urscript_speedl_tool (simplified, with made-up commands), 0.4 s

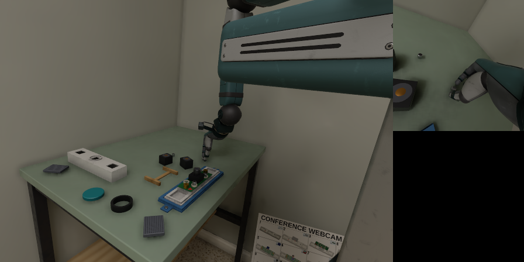R 59 315 771, -18 98 -2, -10 0 99, 11, tips 15 29 125, 15 65 126, 6 44 75. Base. Camera 1133, 2 26 96, 100 -8 0

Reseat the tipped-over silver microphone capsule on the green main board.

speedl(in_tool([-0.003, 0.000, 0.011, 0.01, -0.02, 0.00]), a=5)
rq_move(223)
set_thumb([0.003, -0.002, 0.000])
set_index([0.000, 0.000, 0.000])
set_middle([0.000, 0.000, 0.000])
set_base([0.000, 0.000, 0.000])
